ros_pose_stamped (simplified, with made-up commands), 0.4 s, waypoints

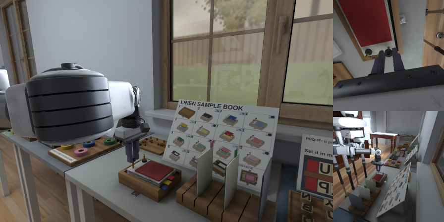R 592 -114 94, 1 0 -100, -100 -10 -1, 19. Base. Camera 222 -593 392, 74 64 -21, 65 -76 -1
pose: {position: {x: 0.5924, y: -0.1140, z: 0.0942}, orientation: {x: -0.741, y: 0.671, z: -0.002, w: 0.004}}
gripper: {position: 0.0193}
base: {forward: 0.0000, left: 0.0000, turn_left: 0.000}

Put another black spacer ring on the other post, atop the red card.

pose: {position: {x: 0.5930, y: -0.1143, z: 0.0695}, orientation: {x: -0.742, y: 0.671, z: -0.004, w: 0.000}}
gripper: {position: 0.0144}
base: {forward: -0.0001, left: -0.0001, turn_left: 0.000}
